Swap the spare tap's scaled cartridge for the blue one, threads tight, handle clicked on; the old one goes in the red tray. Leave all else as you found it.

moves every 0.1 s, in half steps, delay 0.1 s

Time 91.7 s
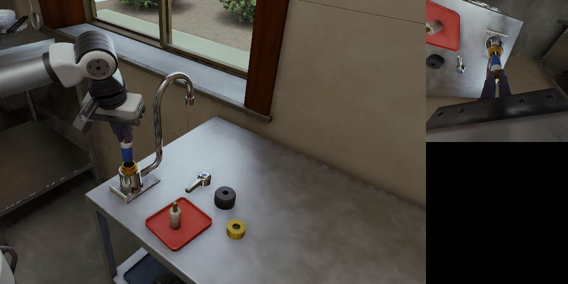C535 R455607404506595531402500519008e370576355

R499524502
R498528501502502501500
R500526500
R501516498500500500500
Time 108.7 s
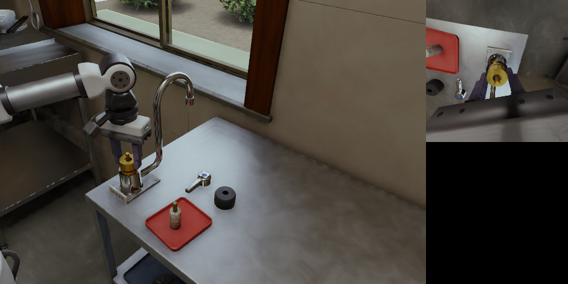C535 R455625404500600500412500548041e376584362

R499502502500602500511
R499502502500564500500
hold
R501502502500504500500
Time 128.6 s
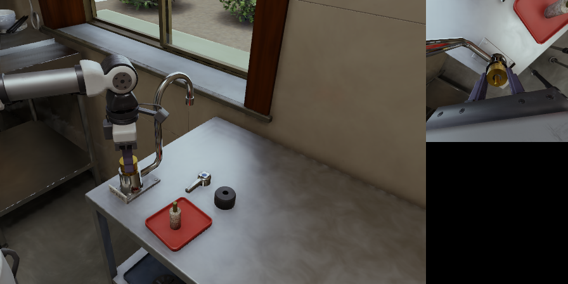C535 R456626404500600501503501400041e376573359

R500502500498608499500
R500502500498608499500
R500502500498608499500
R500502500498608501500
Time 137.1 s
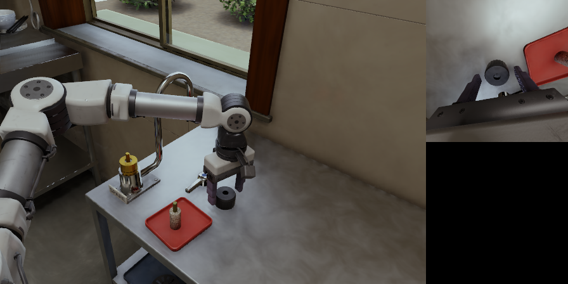C535 R515642394500600500418500442073e425576382

R500518500
hold
hold
R500500500498500499460
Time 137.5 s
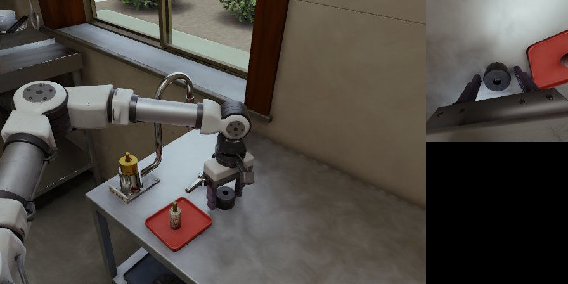C535 R515643394500600500418500442073e425577382

R500500500498500499460
R500500500500500500460
hold
R500500500500500500460
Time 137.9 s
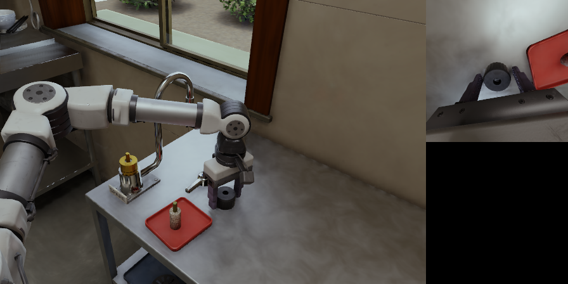C535 R515644394500600500418500442052e425578382

R500500500500500500460
R500500500500500500490
R500500500500500500490
R500500500500500500490
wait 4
R491478502500490500500
R478454504500476500500
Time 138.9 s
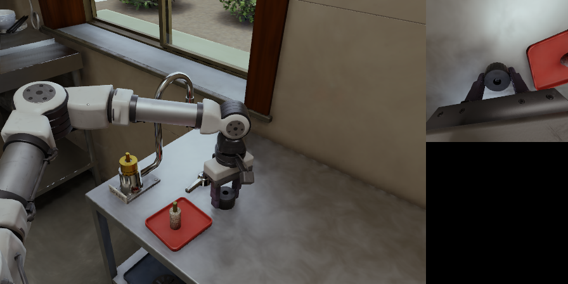C535 R514640394500600500421500438051e424577382

R452440508500454500500
R428440512500436500500
R412440513500428500500e421464470
R408442514500424500500e419484471
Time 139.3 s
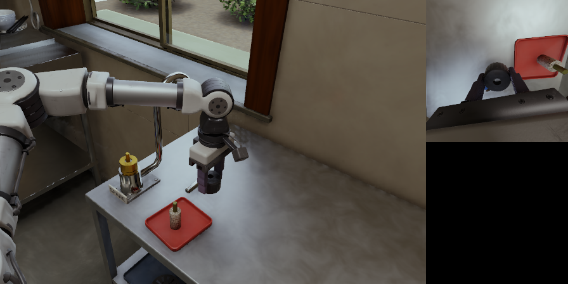C535 R498627397500600500458501409051e411568377

R406446513500424500500e421484466
R404450515499424502500e424496467
R403450517499424502500e427496463
R403454517498424499500e430482454
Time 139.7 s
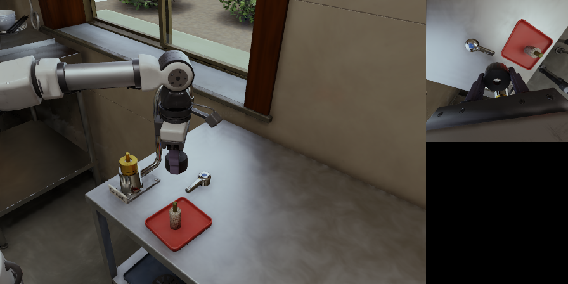C535 R480618400500600500507500400051e394567369

R399458515500426500500e435472447
R402466514499430502500
R419486511499446502500
R443504508500466500500
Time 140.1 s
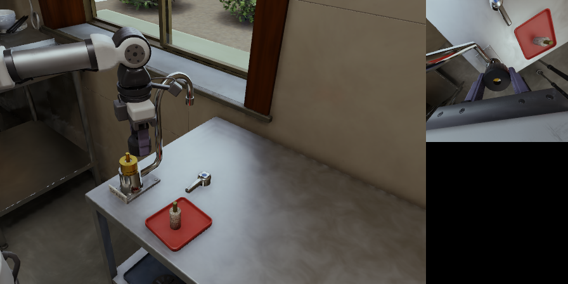C535 R460611403500600500554500416051e381562358

R469510505500484500500
hold
hold
hold
R500514500
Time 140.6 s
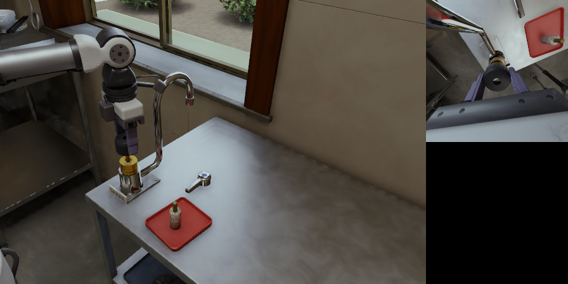C535 R456612404500600500560500420051e379562356

R500528500
R501536498
R501538498
R500538500
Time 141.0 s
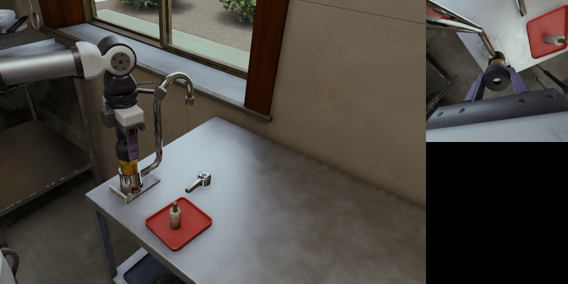C535 R456619404500600500560500420051e378565357

R499534502499498502500
R500530500
R501524498500508500500
R500514500501546498500
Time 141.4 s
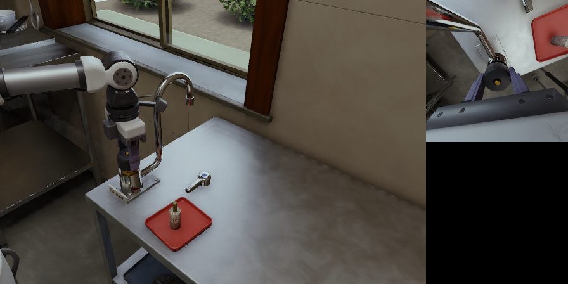C535 R456625404499600499560500420051e377568358

R502504501501584498500
R502506501500604500500
R502506501500608500500
R499506502498610499500
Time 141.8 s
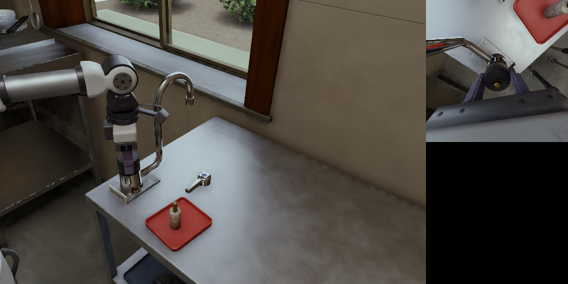C535 R456626404500600500503500400051e377574360

R499506502498610499500
R499506502498610499500
R499506502498610499500
R499506502498608499500
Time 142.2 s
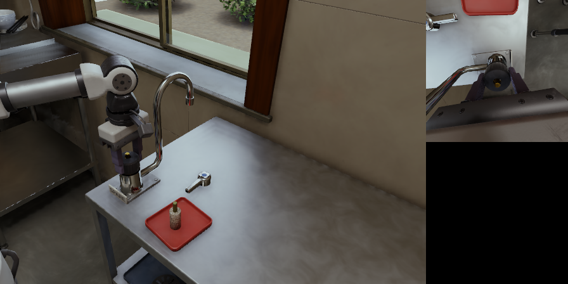C535 R455626404500600501423500436051e376580361

R499506502496608499500
R499504502496610499500e500500500
R499504502498610499500e501490498
R499504502498608499500
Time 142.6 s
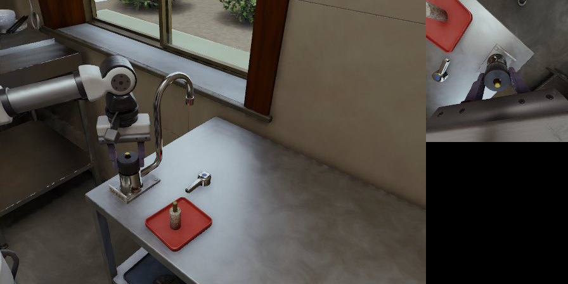C535 R455626404500600501400500500051e376581361

R499504502498608501500
R499504502498610501500
R500504500498602501500
R500504500498564501500
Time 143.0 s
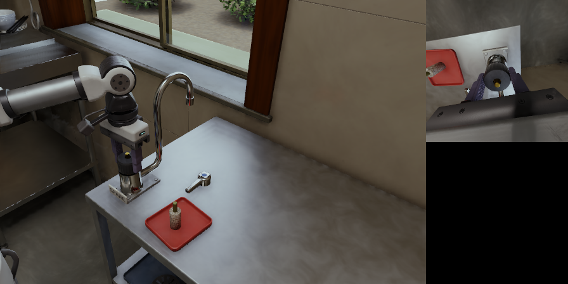C535 R455626404500600501430500572051e376586362

R500504500498526501500
hold
hold
R500504500498500501511
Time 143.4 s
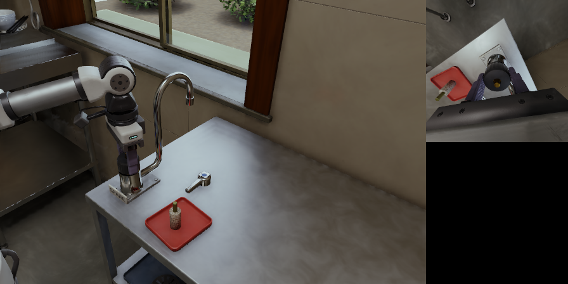C535 R455626404500600501445499584051e376586363

hold
hold
hold
hold
hold
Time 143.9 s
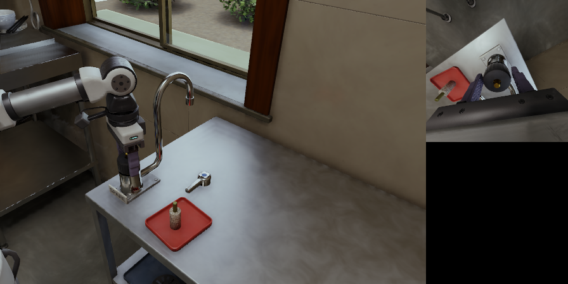C535 R455627404500600500445500584062e376586363

R500500500500492500500
R500500500500456500500
R500500500500416500500
R500498500502396501500
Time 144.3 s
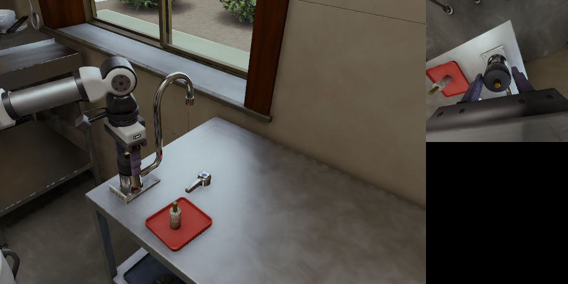C535 R455627404500600500416500554062e376585362

R502498501502392501500
R502500501500392500500
R499500502500392500500
R499500502500392500500
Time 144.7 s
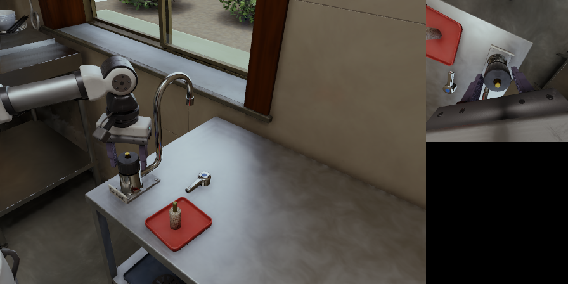C535 R455627404500600500401500487062e376580361

R500498500500392500500
R502500501500392500500e503464490
R502498501502392501500
R500498500501392502500
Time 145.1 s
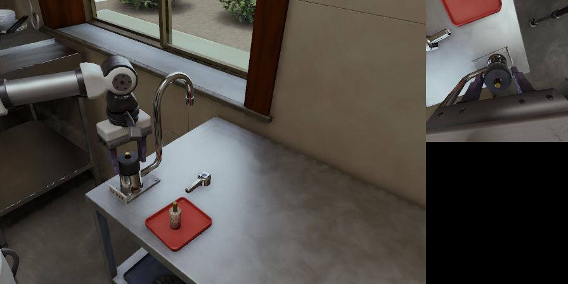C535 R456626404500600500440500420062e377572359

R500498500500392500500
R502500501500392500500e506480495
R500500500500392500500e500502500
R502500501502392501500
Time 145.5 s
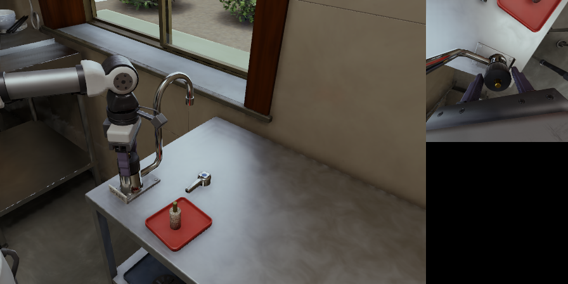C535 R456626404500600500526500403062e377569358

R502500501502400501500e501494498
R500498500500438500500
R500500500500476500500
hold
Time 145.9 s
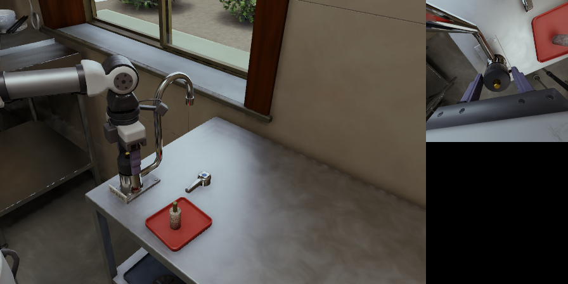C535 R456626404500600500560500420062e378568358

R500500500500502500460
R500500500500502500460
R500500500500500500460
hold
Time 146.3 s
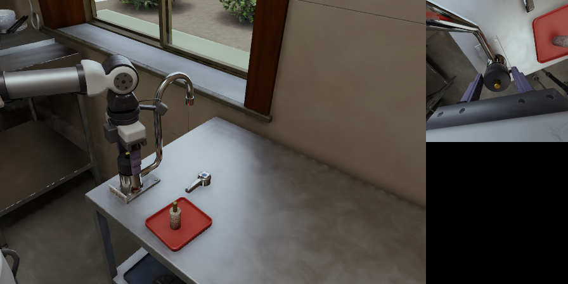C535 R456626404500600500560500420054e378568358

hold
R500500500500500500490
R500500500500500500490
R500500500500500500490
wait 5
R500500500500546500500
R501500498500590500500
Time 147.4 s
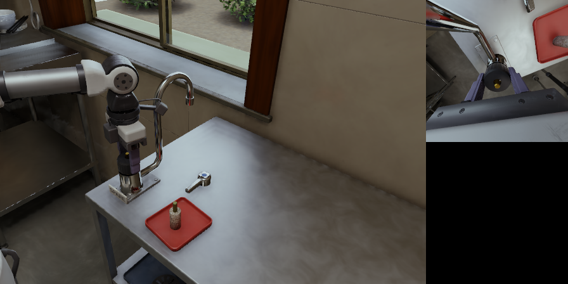C535 R456626404500600500557500418051e378569358

R500500500498606499500
R498500499498606499500
R498500501498608499500
R498500501498608499500
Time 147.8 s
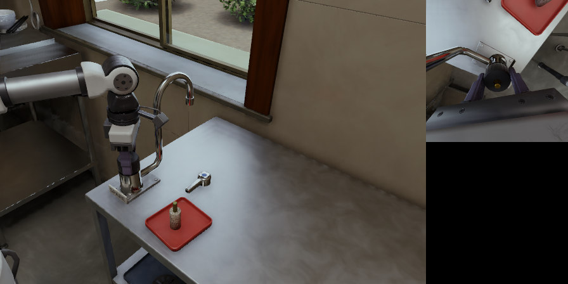C535 R456626404500600501473500404051e376575360

R498502501498608499500
R497502503498608499500
R497502503496608499500
R499502504496608501500
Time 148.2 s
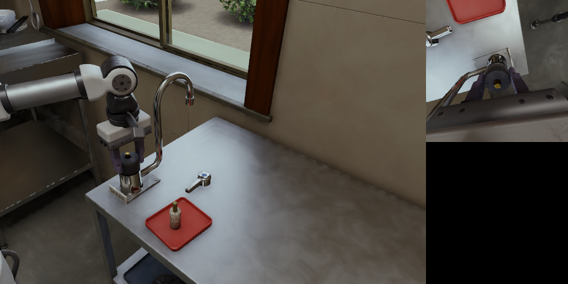C535 R456626403500600501417501444051e376582362

R498502506498608501500e502494501
R498502506499608502500
R498502506499606502500
R498502506498608499500
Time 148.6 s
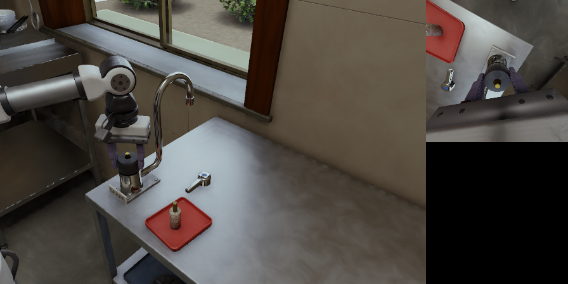C535 R455626403500600500402500521051e376583362

R500502506500608500500
R500502506500600500511
R501502504500564500500
hold
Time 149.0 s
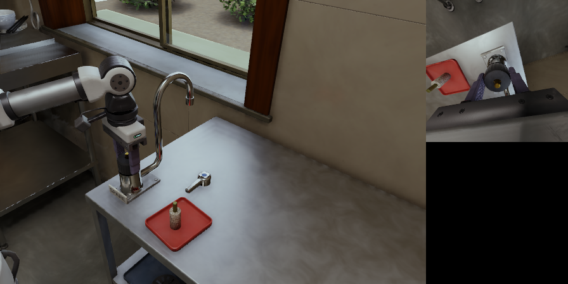C535 R455626404500600500444500583051e376587363

hold
hold
hold
R500500500500492500500
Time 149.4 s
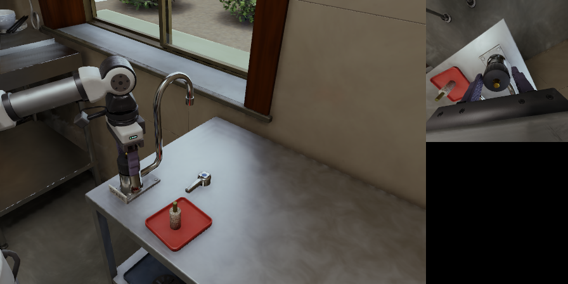C535 R455626404500600500445500584062e376587363

R500500500500456500500
R502500501500416500500
R502498501500396500500
R500498500499392502500
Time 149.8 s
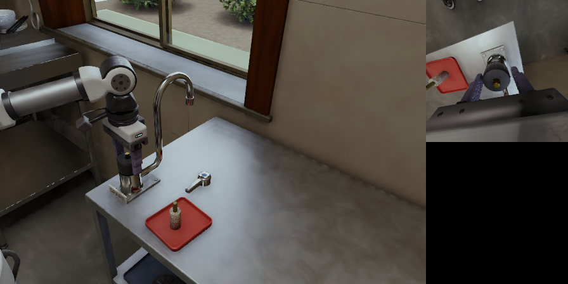C535 R455626404500600500416500555062e376584362

R500500500500392500500
R500500500502392501500e498468491
R500500500502392501500
R500500500500392500500
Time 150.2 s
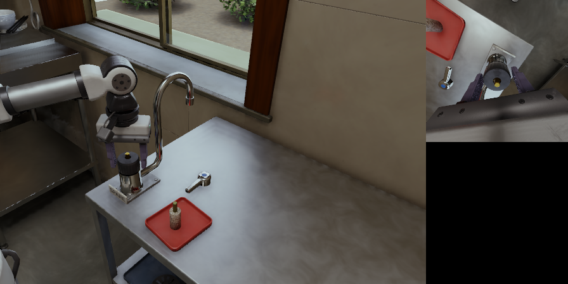C535 R455626404500600500403500478062e376578361

R500500500500392500500
R502500501500392500500
R502500501502392501500
R500500500502392501500
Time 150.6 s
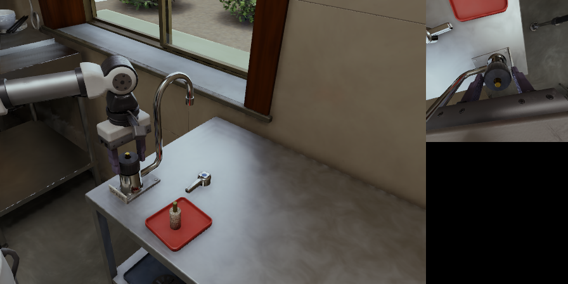C535 R456626404500600500448500414062e377572359

R500498500500392500500
R502500501500392500500e504482495
R502500501500392500500e502498501
R502500501500400500500
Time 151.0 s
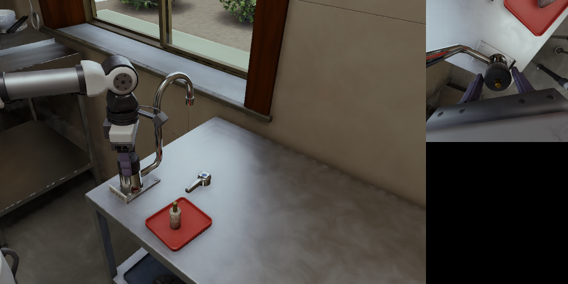C535 R456626404500600500526500403062e377568358

R500500500502436501500
hold
hold
R500500500500500500460
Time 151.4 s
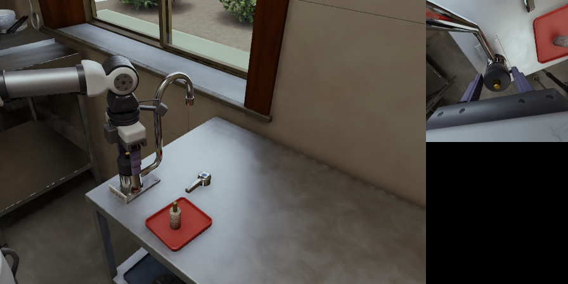C535 R456626404500600500560500420062e378566358

R500500500500500500460
R500500500500500500460
R500500500
R500500500498500499460
R500500500500500500490
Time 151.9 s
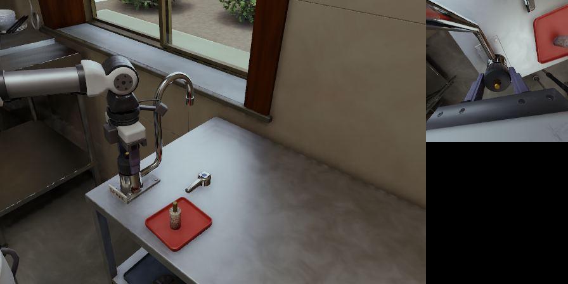C535 R456626404500600500560500420051e378567358

R500500500500500500490
R500500500498500499490
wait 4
R500500500500546500500
R500500500498590499500
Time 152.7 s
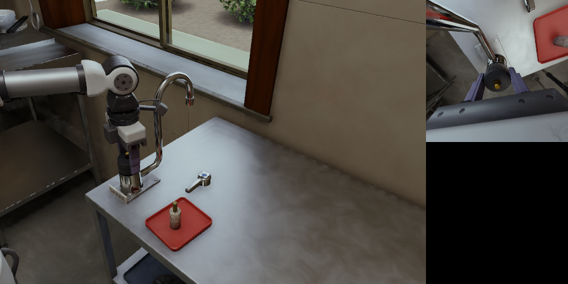C535 R456626404500600500550500413051e378568358

R500500500498606499500
R500500500498608499500
R498500499498608499500
R498500501498608499500
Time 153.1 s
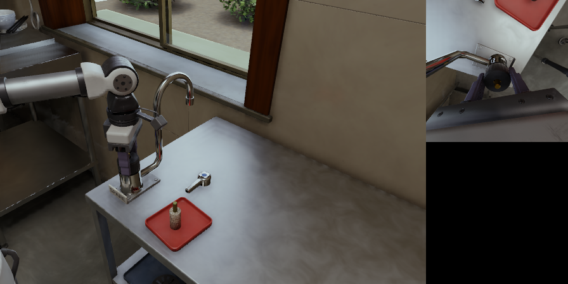C535 R456626404500600501473501404051e376575360

R498500501498608499500
R497500503498608501500
R497500503498608501500
R499500504498608501500
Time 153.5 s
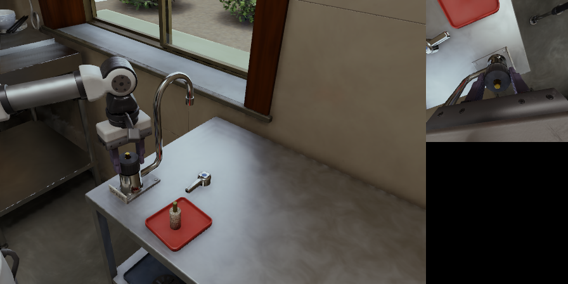C535 R456626403500600501412501453051e376581361

R499500504498608501500
R499500504498608501500e504492501
R498500506498608501500
R498500506498608501500
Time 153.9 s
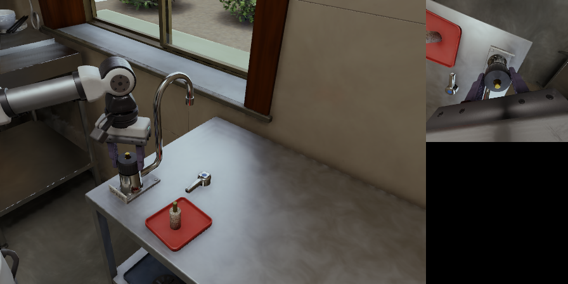C535 R455626403501600500405500531051e376582362

R499500504499608502500
R501500504500600500511
R501500504500562500500
R501500504500524500500
